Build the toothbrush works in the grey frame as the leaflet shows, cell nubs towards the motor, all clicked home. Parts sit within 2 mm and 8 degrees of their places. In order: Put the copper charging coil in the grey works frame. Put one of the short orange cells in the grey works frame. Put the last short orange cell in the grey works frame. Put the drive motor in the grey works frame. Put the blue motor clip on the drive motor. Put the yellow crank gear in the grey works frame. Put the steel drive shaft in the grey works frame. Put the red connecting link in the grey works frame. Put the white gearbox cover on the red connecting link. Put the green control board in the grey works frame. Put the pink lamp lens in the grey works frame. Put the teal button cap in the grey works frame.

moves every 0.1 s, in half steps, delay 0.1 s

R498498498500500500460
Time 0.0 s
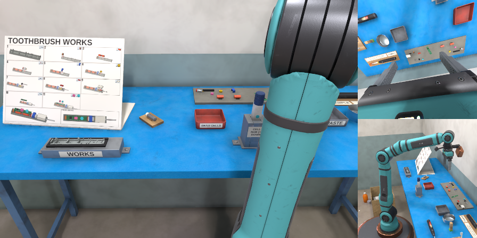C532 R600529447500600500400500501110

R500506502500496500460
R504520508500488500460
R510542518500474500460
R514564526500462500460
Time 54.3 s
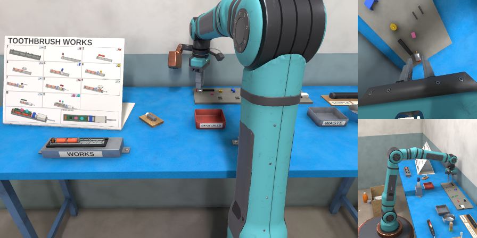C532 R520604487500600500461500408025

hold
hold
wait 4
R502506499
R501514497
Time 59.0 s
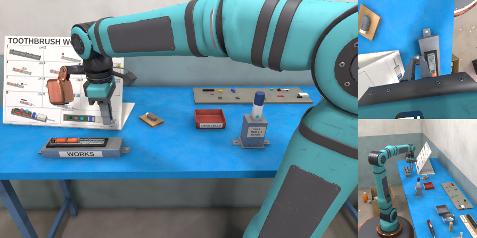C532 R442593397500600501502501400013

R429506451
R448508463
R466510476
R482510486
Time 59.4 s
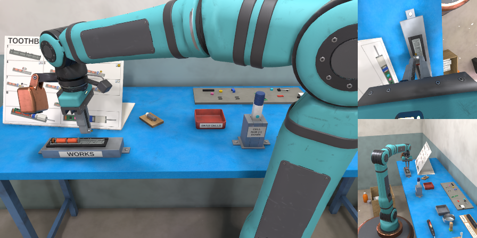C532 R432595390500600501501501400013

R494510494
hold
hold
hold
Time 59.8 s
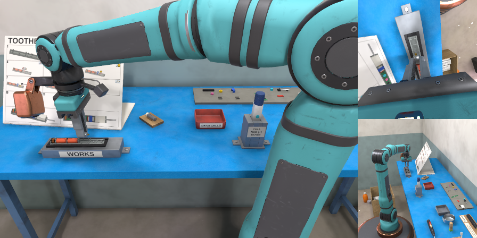C532 R431596390500600500501500400013

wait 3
R502500498
R502504498
R502508498
R502512498
R502514498
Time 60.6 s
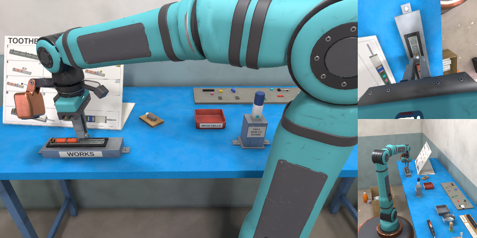C532 R431598390500600500501500400013

R500516498
R500514498
R500512498
R502510498500500500500
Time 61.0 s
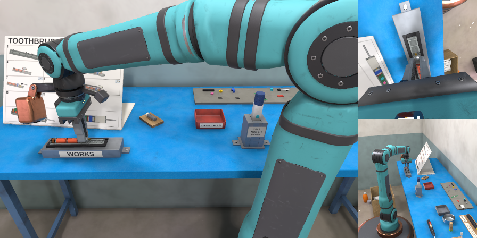C532 R430601390500600500501500400013

R502512498
R502516498
R502524498
R502526498
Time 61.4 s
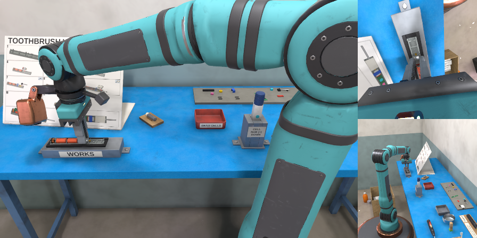C532 R430602390500600501501501400013

hold
R502508498
R502494498
R502490498
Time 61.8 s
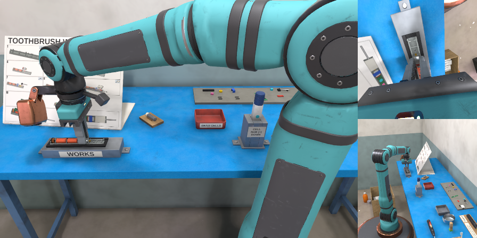C532 R430602390500600500501500400013

hold
hold
hold
hold
hold
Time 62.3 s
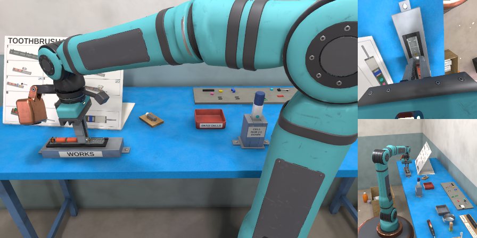C532 R431601390500600500501500400013

hold
hold
R502498498
hold
R500502498
R502502498
R502502498
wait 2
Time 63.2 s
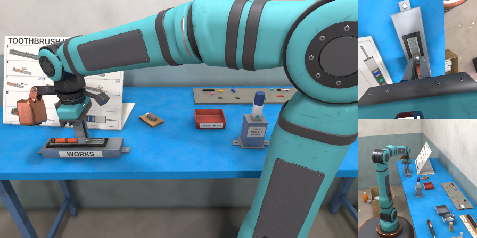C532 R430602390500600500501500400013

R502498498500500500519
hold
hold
hold
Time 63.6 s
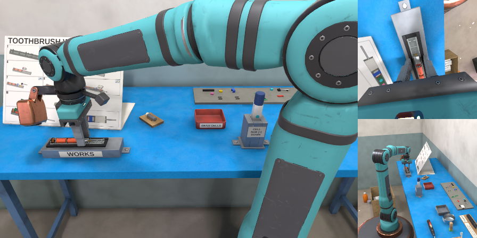C532 R431602390500600500501500400032

R502496498
R502482498
R504468500
R518462510
R536466524
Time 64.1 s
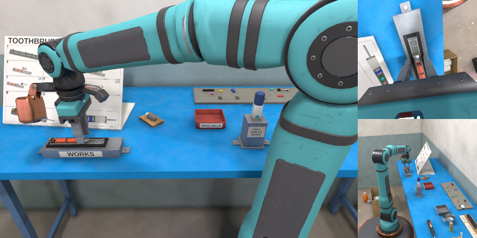C532 R431598390500600500501500400032

R562478545
R583490563500498500500
R603496577
R617498588
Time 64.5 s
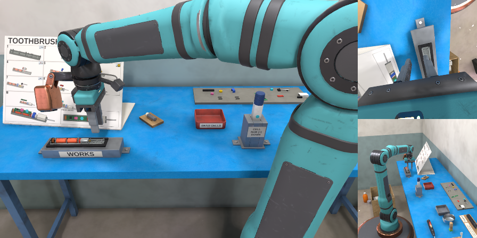C532 R444596400500600500502500400032

R624496593502498500500
R628498595502496498500
R628498595
R629498596500496498500
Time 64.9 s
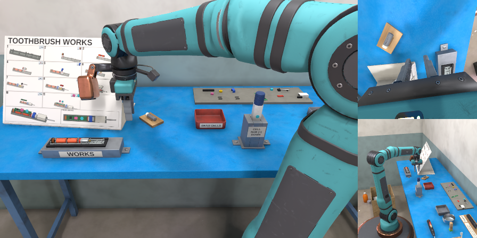C532 R466596417499600500504500400032

R628498597
R628498598
R627498597502498498500
R627498597
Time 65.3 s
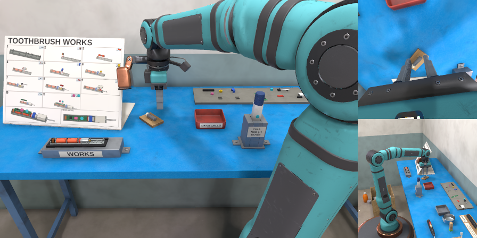C532 R488596434499600499505499400032

R627498597502496498500
R628498598
R628498596502496498500
R628498595
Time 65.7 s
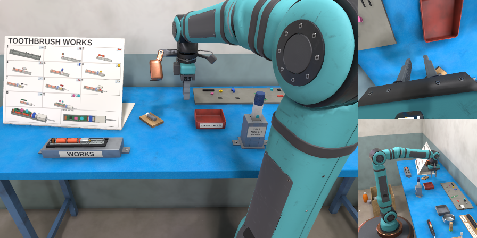C532 R510596452499600499507499400032

R627498596
R626498599500498496500
R626498597500496496500
R624500597
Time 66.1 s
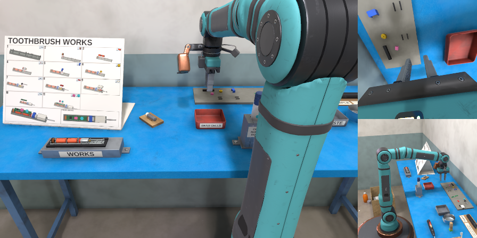C532 R533595469499600499509499400032

R619502589502498498500
R607504581502498498500
R584516564
R563528549
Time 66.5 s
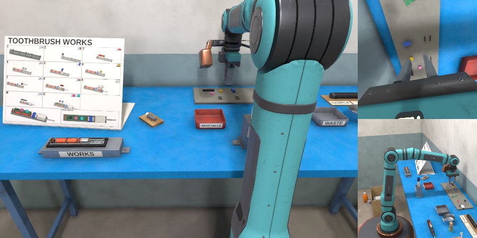C532 R552597483500600500510500401032

R537538530
R519536514
R506526503500498500500
R502514498
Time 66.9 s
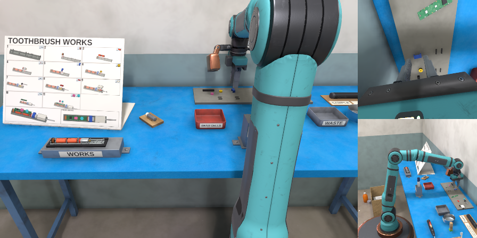C532 R557603487500600500511500401032

hold
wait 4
R498498500
R496498500
hold
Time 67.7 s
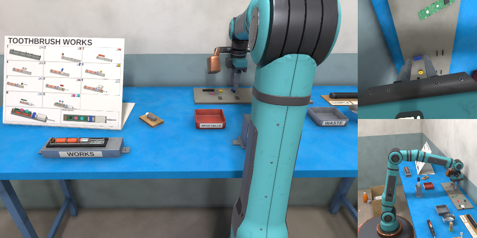C532 R557604488500600500511500401032

hold
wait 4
R500502496
R500508496
R500514496
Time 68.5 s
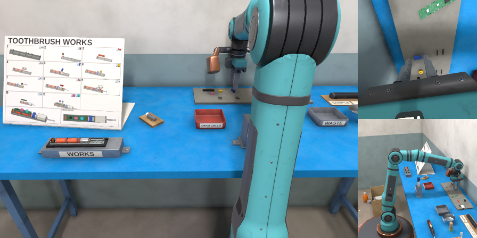C532 R556604488500600500511500401032

R500516498
R500514498
R500510498
R498506498
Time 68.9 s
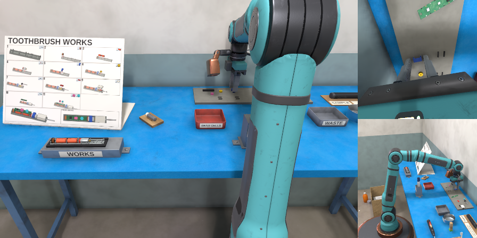C532 R557607487500600500511500401032

hold
hold
hold
R500496498500500500468
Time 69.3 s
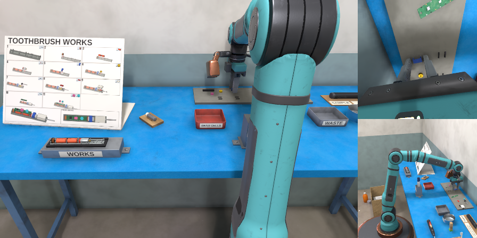C532 R556608487500600500511500401032

hold
hold
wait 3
R500482500
R498466498
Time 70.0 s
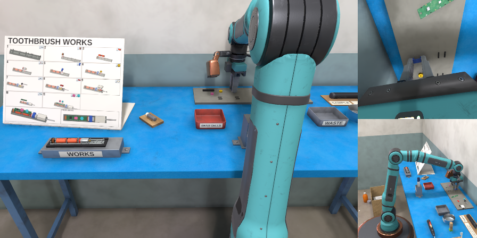C532 R556608487500600500511500401021

R491444491
R478436479500502500500
R452440462
R428454444
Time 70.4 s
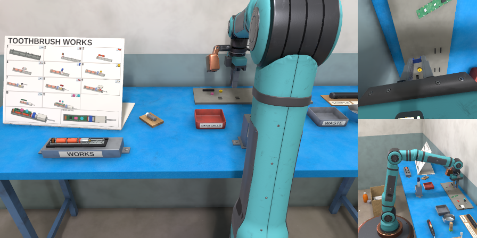C532 R554599486500600500511500401021

R401474423500502500500
R389486410
R379496404500504500500
R376498402
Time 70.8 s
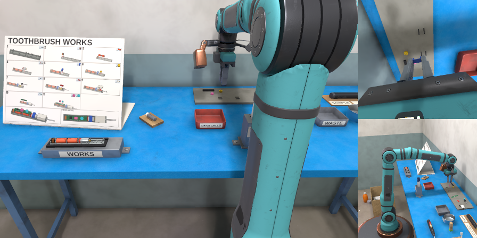C532 R537595472501600500509500400021

R374500403
R375498402500502502500
R375498400
R375498400500504502500
